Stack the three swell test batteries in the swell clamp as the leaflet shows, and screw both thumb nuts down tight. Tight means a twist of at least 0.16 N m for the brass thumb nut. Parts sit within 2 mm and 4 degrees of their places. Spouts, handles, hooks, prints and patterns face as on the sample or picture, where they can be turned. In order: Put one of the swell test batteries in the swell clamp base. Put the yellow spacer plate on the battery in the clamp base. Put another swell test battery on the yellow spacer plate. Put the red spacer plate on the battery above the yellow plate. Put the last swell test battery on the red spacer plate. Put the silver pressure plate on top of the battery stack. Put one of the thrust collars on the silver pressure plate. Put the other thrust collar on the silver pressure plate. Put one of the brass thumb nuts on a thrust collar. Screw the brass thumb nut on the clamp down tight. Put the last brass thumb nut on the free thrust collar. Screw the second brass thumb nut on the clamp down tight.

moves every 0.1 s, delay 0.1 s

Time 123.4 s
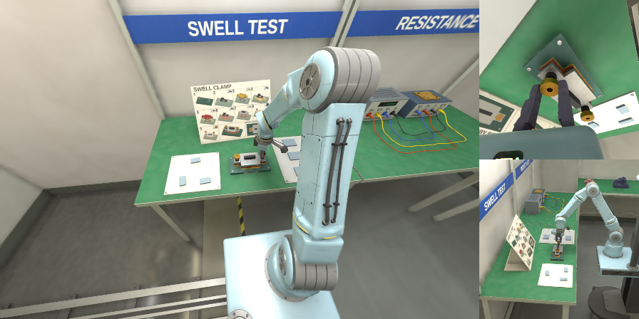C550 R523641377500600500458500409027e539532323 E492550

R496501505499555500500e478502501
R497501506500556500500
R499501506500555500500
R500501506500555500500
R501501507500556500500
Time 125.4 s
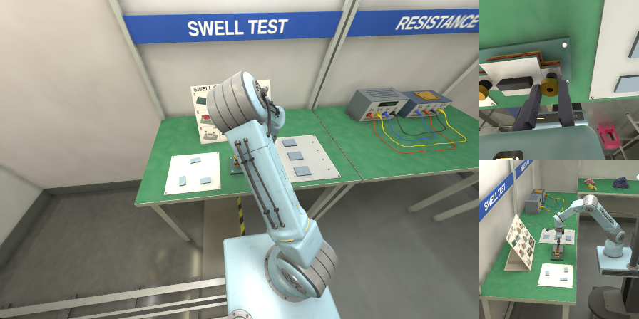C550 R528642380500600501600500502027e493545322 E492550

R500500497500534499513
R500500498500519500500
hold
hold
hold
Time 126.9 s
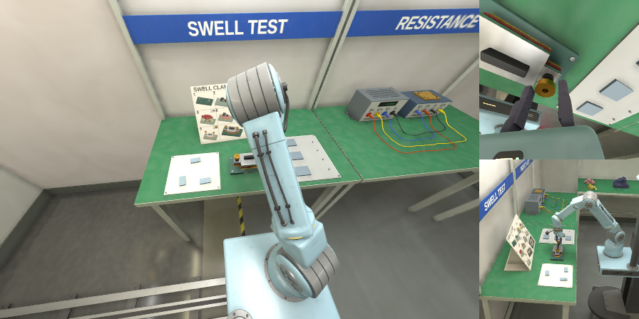C550 R527642384500600501545500590040e509538324 E492550

R492500501500446500500
R491500499499444500500
R491500497499445500500
R491500496500445500500
R493500494500445500500
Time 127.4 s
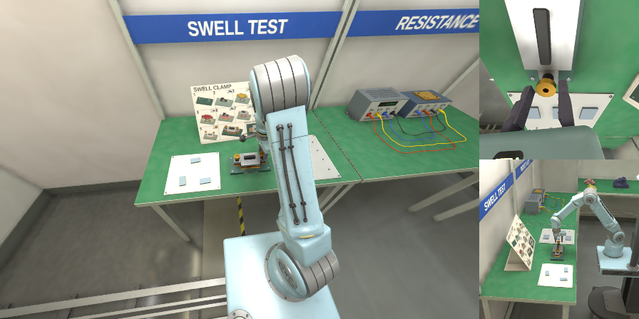C550 R522642384500600500445500584040e519535324 E492550

R495500492500446500500
R496500491500445500500
R498500491500446500500
R500500491500445500500
R502500491500445501500
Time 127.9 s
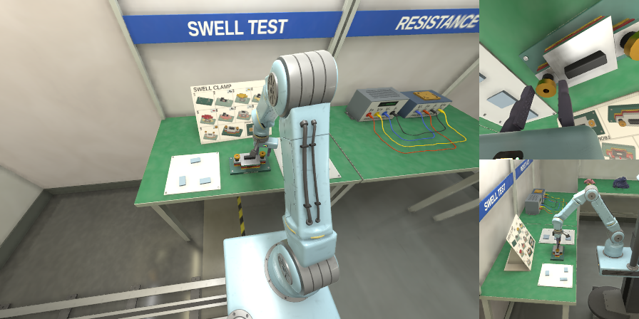C550 R520642380500600500400500496040e528533323 E492550

R503500491500445501500
R505500492500444500500
R507500493500446500500
R508500495500446500500
R509500497500445500500
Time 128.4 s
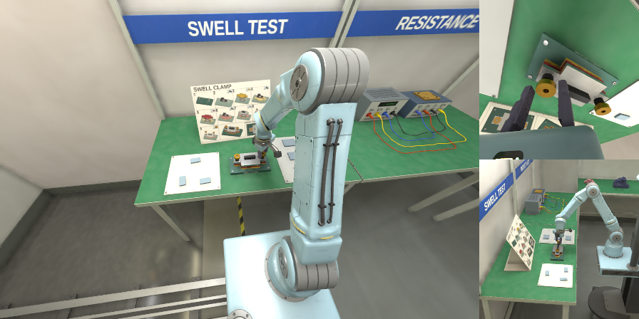C550 R523642376500600500453500412040e538531322 E492550

R509500499500444500500
R509500501500445500500
R509500502500445500500
R508500504500444501500
R507500506500447501500
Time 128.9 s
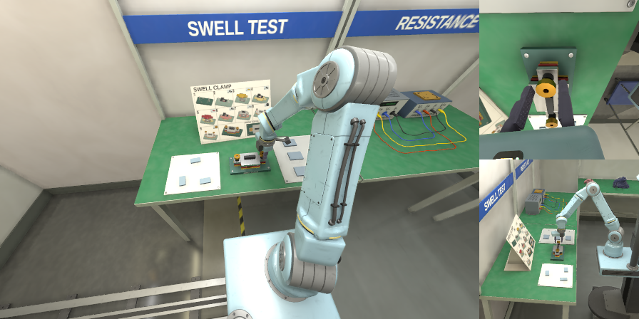C550 R527642376501600500544500410040e547532323 E492550

R504500507500455500500
R500500506500467500479
R498501504500481500500
R499501502
hold
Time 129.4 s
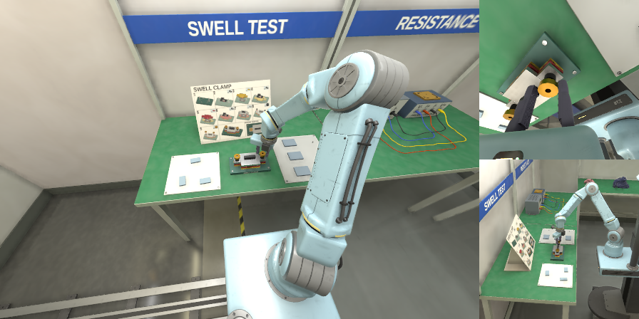C550 R528642379501600501592500462028e554535326 E492550

hold
hold
hold
R500500498500513500500
R499500497500527500500
R497500496499541500500
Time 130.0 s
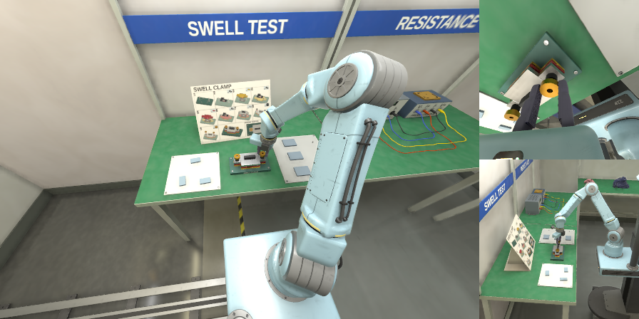C550 R528642379501600501589500455027e554534325 E492550

R496500495500551500500
R495500496500555500500
R494500497500556500500
R494500499500556500500
R493500500499557500490
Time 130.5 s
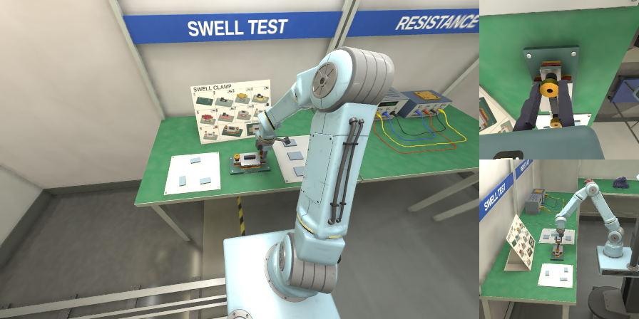C550 R525642377500600500509500400027e543532323 E492550

R494500502499556500500
R494500503500556499500
R495500504500556499500
R496500505500555500500
R498500506500554500500
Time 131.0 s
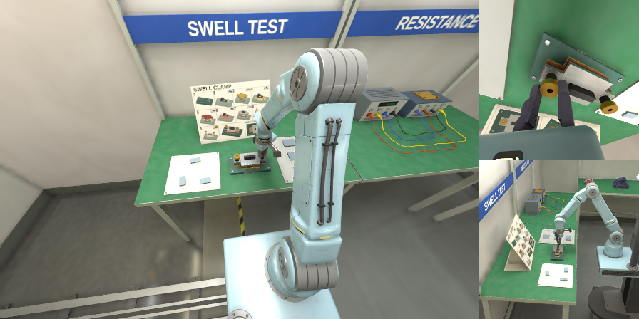C550 R522642378500600500424500434027e534532323 E492550

R499500507500556500500
R500500507500556500500
R501500507500556500500
R503500507500555500500
R504500506500556500500
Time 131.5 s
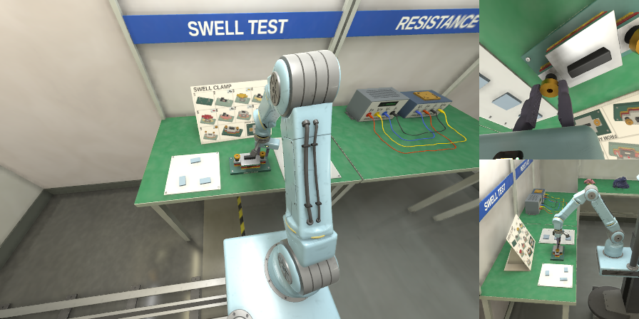C550 R521642381500600500405500531027e525533324 E492550

R505500505500555500500e480505501
R506500504500554500500
R507500503500555500500
R508500502500555500500
R508500500500555500500
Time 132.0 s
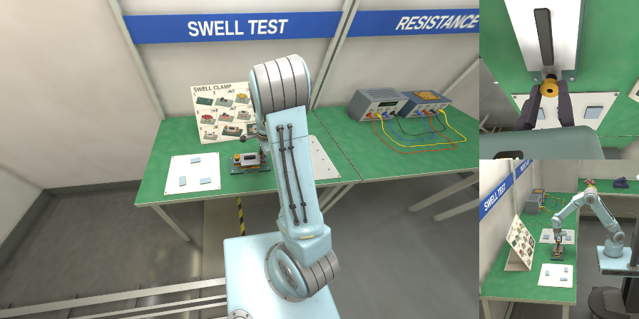C550 R524642383499600500489500599027e513537324 E492550

R508500499500555500500
R507500497500556500500
R506500496500555499500
R505500495500555500500
R504500495500554500500
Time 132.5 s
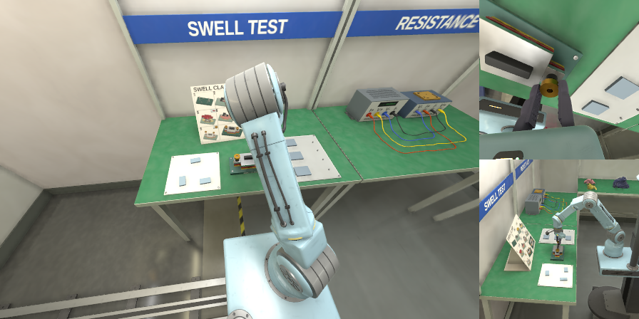C550 R527642382500600501581500559027e501541323 E492550

R503500494500555500500
R502500494500554500500
R501499495500545500500
R500499496500533500513
R500499498500519500500
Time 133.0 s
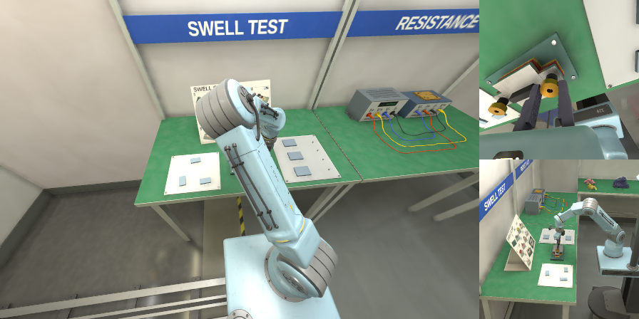C550 R528642379500600501596500471027e489548322 E492550

hold
R500501499499501499500
hold
R500500500500500500500
hold
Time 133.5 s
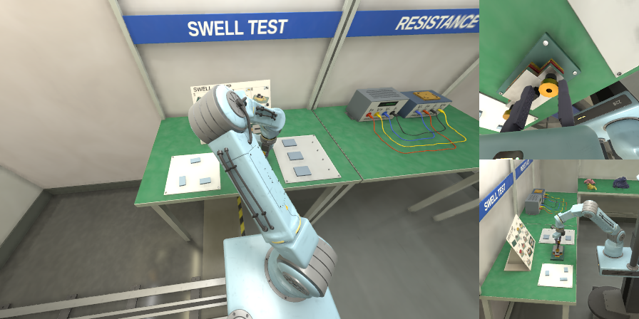C550 R528642379501600500592499461040e488549322 E492550

hold
hold
R503500501500487500500
R506501502500472500500
R505500505500459500500
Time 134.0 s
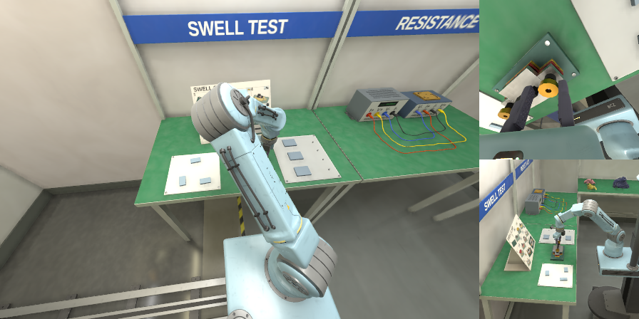C550 R529642379500600501598500480040e491547323 E492550

R501500508500450500500
R498500509500445500500
R496500509499446500500
R494500508499446500500
R494500506500445500500
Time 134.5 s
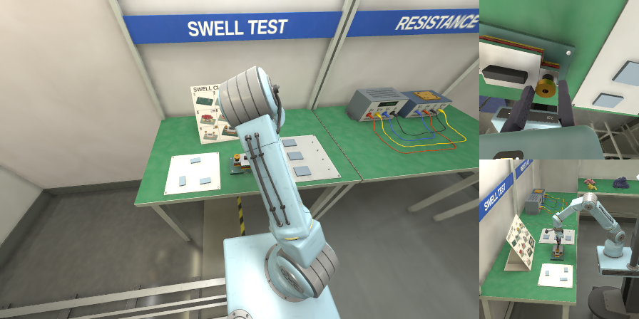C550 R528642383500600500577500564040e502541324 E492550

R493500504500446501500
R491500503500445501500
R490500501500445500500
R490499499500444500500
R492500497500445500500
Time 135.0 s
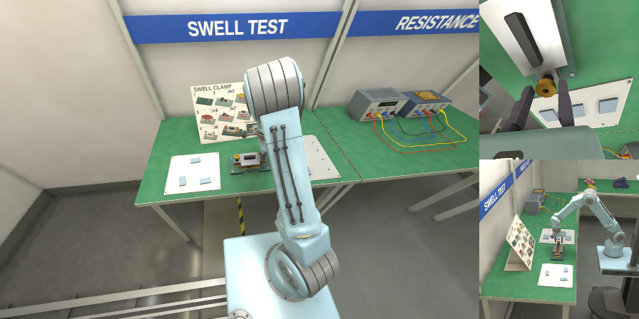C550 R523642385499600500474500596040e515537325 E492550

R493500496500445500500
R493500494500445500500
R494500493500446500500
R496500491500445500500
R498500490500445500500
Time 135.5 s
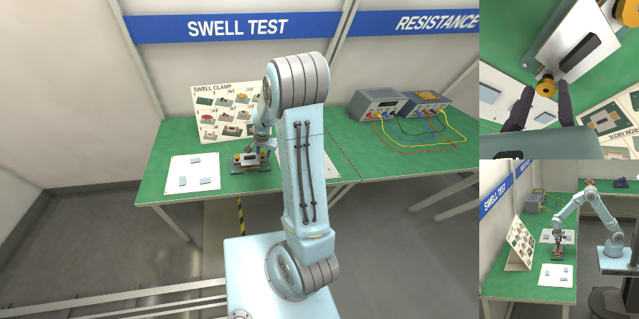C550 R520642381500600500404500527040e524534324 E492550

R500500491500444500500
R501500491500444500500
R503500492500446500500
R505500492500445500500
R507500493500446500500
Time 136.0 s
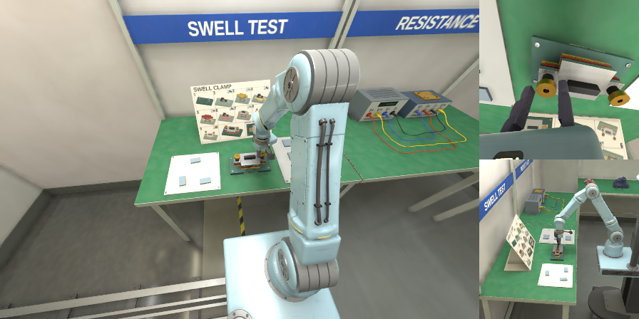C550 R521642377500600500422500438040e532532323 E492550

R508500495500445500500
R509500497500445500500
R509500499500444500500
R509500500500445500500
R509500502500446501500
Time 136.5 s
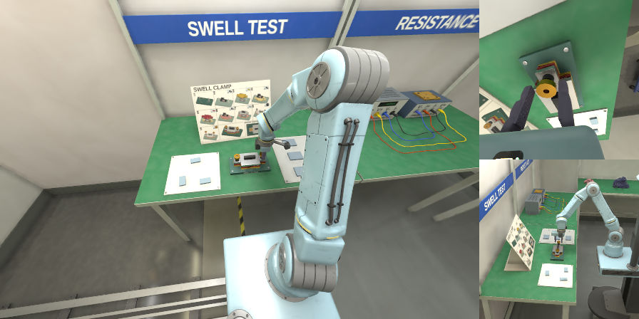C550 R526642375501600500525500403040e545532323 E492550

R508500504499446501500
R507500506500446500500
R504500507500455500500
R500500506500467500479
R498501504500482500500
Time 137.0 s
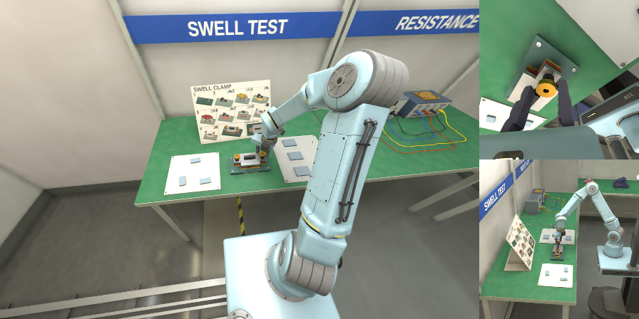C550 R529642378501600500588500452040e554534325 E492550

R498500502500494500500
hold
hold
R500500498500513500500
R499500497500528500500
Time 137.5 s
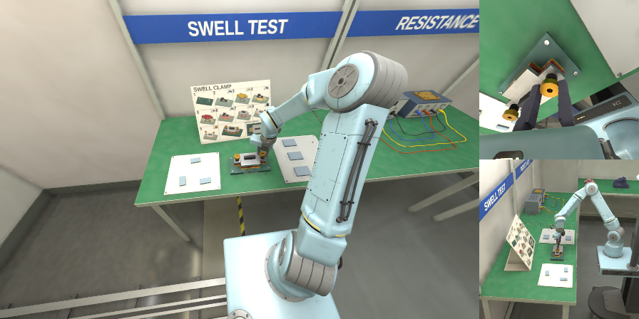C550 R528642379500600501590500455027e554535326 E492550

R498500496500541500500
R496500496500550500500
R495500496500555500500
R494500497500557500500
R494500499500555500500
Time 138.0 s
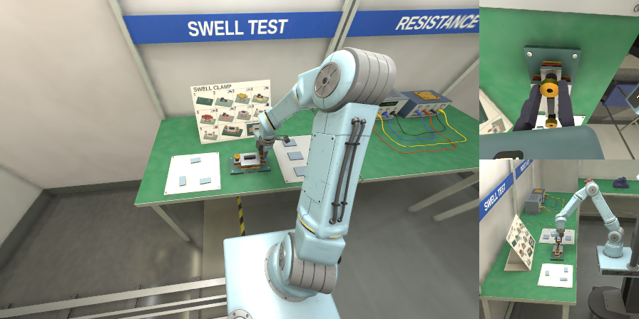C550 R525642377500600500518500402027e545532324 E492550

R494500500500554500500
R494500502500556500500
R495500503499555500500
R496500504499556500500
R497500505500555500500
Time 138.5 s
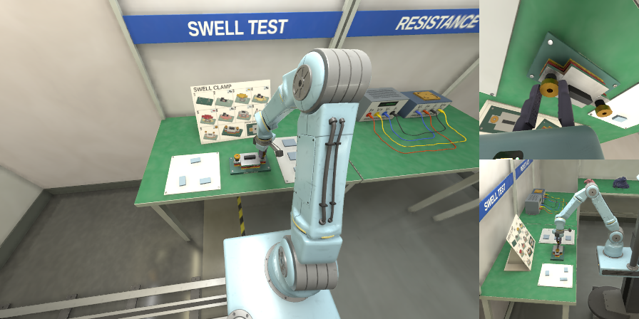C550 R522642378500600500425500434027e535532323 E492550

R498500506500555499500
R499500507499556499500
R500500507500555500500
R502500507500556500500
R503500506500555500500
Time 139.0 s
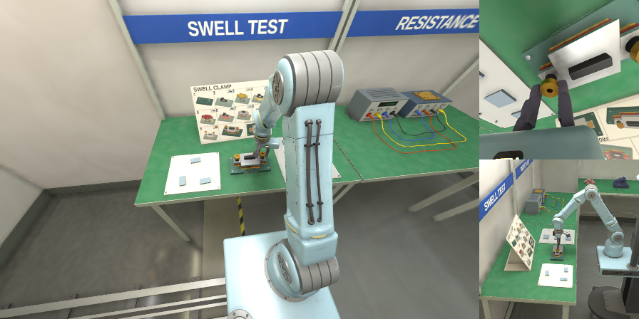C550 R521642381499600499405500532027e525534324 E492550

R504500506500555499500e479505501
R506500505500556499500e478506501
R507500504500556500500
R507500503500554500500
R508500502500556499500
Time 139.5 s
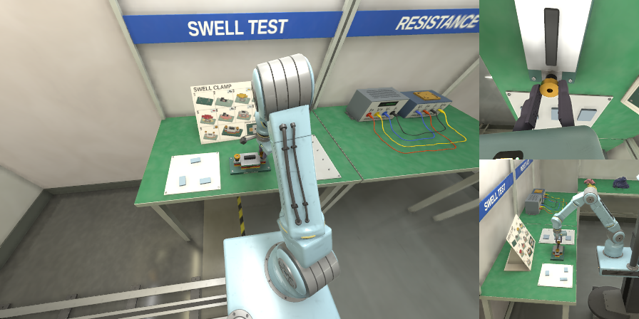C550 R524642383499600500480500598027e515536324 E492550

R508500500500554499500
R508500499500555500500
R507500497500554500500
R507500496500556499500
R506500495500556499500
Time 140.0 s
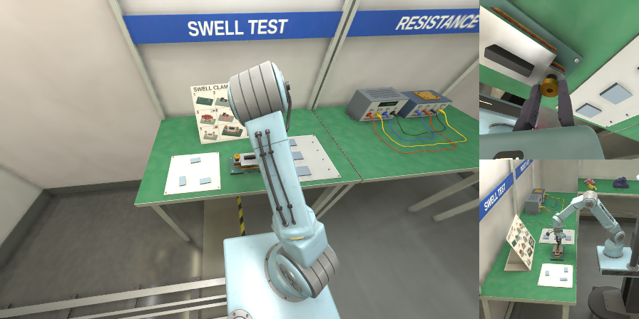C550 R527643383499600501566500575027e507539324 E492550

R505500494500556500500
R503500494500554500500
R502500494499554499500
R501500495500545499500
R500500496500533500513
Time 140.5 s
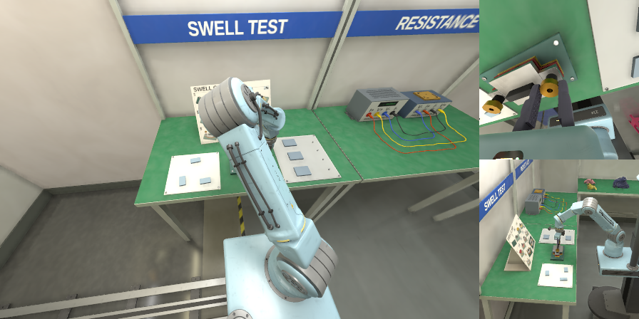C550 R528643379500600501597500477027e491547322 E492550

R501500498500519500500
hold
hold
hold
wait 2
R503500501500487500500
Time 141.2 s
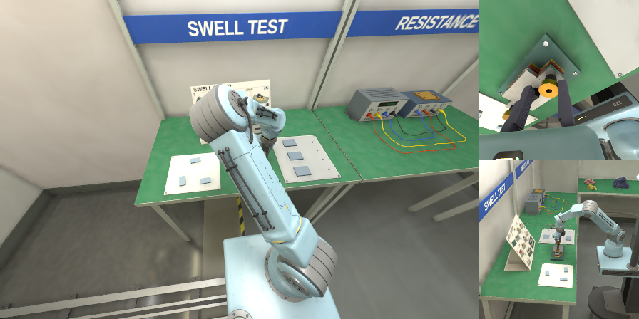C550 R528643379500600501592500461040e488549322 E492550

R505500502500473500500
R505500506500459500500
R501500508500450500500
R499500509500445500500
R497499508500445500500
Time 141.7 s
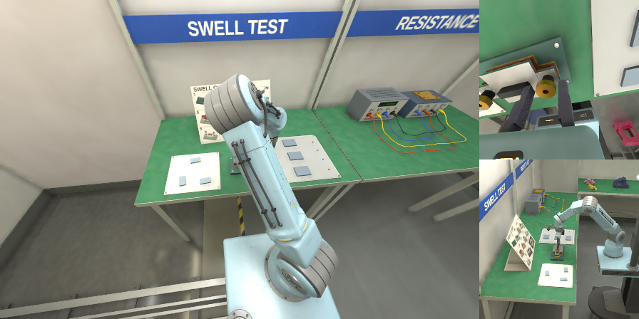C550 R530643381500600501599500517040e497544323 E492550

R494500508500445500500
R493500506500444500500
R492500505500445500500
R491499503500444500500
R491500501499445500500
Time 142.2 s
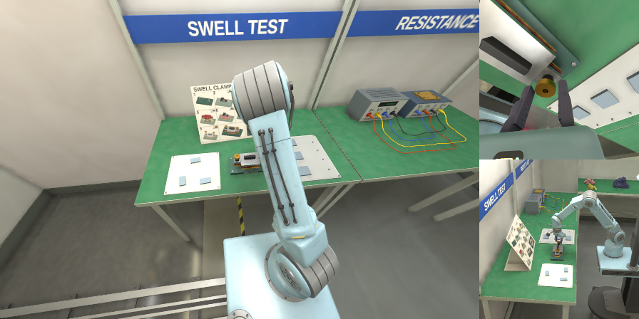C550 R526643385500600501525499597040e512538325 E492550

R491500499499445500500
R491500497500444500500
R492500495500446500500
R493500494500445500500
R495501493500445500500
